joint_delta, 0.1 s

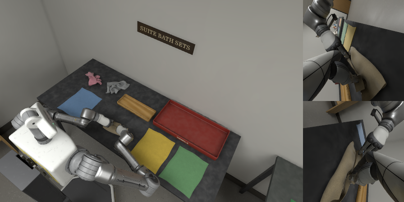R joints 25 48 -63 124 15 -43 -17, 529 -94 57, 62 -1 -79, 2 100 0, 0, tips 19 52 133, 16 68 135, 7 49 68, -11 46 60. L joints 24 40 -61 124 17 -49 -23, 522 45 61, 62 -2 -78, 3 100 -1, 0, tips 17 -43 136, 18 -57 136, 7 -48 68, -11 -47 60. Torso joints 782. Base. Camera -98 -641 1433, 56 30 -77, 53 -85 6

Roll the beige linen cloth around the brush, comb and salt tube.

R484496503505473496500500t502522488i504474490m500500500r500500500 L488498499502478503497500t504472489i505526488m500500500r500500500 B500500500
